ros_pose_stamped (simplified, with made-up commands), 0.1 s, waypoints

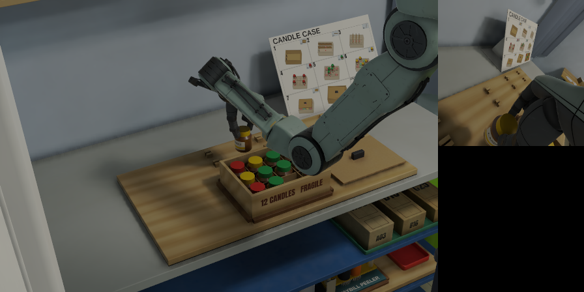R 666 -119 981, 1 0 -100, 6 -100 0, 19, tips 20 29 149, 20 83 150, 8 52 81, -13 49 72. Base. Camera -394 895 1860, 64 -55 -54, -68 -74 -5
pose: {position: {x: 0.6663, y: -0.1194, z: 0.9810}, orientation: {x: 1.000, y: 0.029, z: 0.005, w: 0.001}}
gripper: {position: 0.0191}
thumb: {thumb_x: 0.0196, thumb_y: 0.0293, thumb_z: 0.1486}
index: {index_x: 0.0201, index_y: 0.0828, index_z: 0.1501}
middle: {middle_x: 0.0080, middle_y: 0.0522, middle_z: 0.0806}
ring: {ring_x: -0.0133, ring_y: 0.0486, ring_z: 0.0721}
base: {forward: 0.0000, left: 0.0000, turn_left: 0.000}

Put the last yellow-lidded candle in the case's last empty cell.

pose: {position: {x: 0.6341, y: -0.1191, z: 1.0156}, orientation: {x: 0.999, y: 0.035, z: 0.000, w: 0.001}}
gripper: {position: 0.0041}
thumb: {thumb_x: 0.0207, thumb_y: 0.0449, thumb_z: 0.1455}
index: {index_x: 0.0221, index_y: 0.0677, index_z: 0.1470}
middle: {middle_x: 0.0080, middle_y: 0.0532, middle_z: 0.0768}
ring: {ring_x: -0.0133, ring_y: 0.0498, ring_z: 0.0685}
base: {forward: 0.0001, left: 0.0000, turn_left: 0.000}
